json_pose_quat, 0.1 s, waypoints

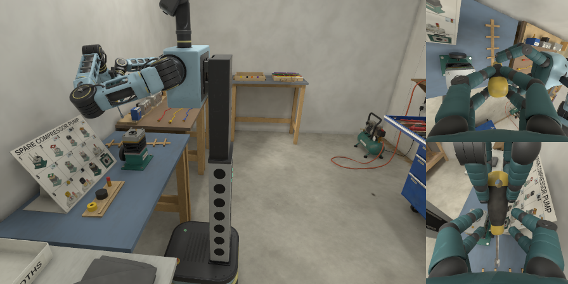R 448 -80 342, -14 81 -58, 99 17 0, 45, tips 18 -30 131, 19 31 131, -19 29 131, -19 -29 131. L 443 -43 381, 8 -52 -85, 14 -84 53, 7, tips 19 12 129, 19 -10 130, -19 -10 130, -19 13 130. Base. Camera -204 1111 667, 11 -90 -42, -99 -12 0
{"right": {"position": [0.448, -0.080, 0.342], "rotation": [0.351, -0.571, -0.680, -0.298], "gripper": 0.045, "thumb": [0.018, -0.030, 0.131], "index": [0.019, 0.031, 0.131], "middle": [-0.019, 0.029, 0.131], "ring": [-0.019, -0.029, 0.131]}, "left": {"position": [0.443, -0.043, 0.381], "rotation": [0.275, 0.958, 0.080, 0.016], "gripper": 0.007, "thumb": [0.019, 0.012, 0.129], "index": [0.019, -0.010, 0.130], "middle": [-0.019, -0.010, 0.130], "ring": [-0.019, 0.013, 0.130]}, "base": [0.000, 0.000, 0.000]}

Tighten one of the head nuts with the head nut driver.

{"right": {"position": [0.448, -0.080, 0.344], "rotation": [0.350, -0.568, -0.683, -0.297], "gripper": 0.046, "thumb": [0.018, -0.031, 0.131], "middle": [-0.019, 0.031, 0.131], "ring": [-0.019, -0.031, 0.131]}, "left": {"rotation": [0.276, 0.958, 0.080, 0.016], "gripper": 0.000, "thumb": [0.019, 0.001, 0.124], "index": [0.019, 0.008, 0.120], "middle": [-0.019, 0.007, 0.120], "ring": [-0.019, -0.008, 0.120]}}
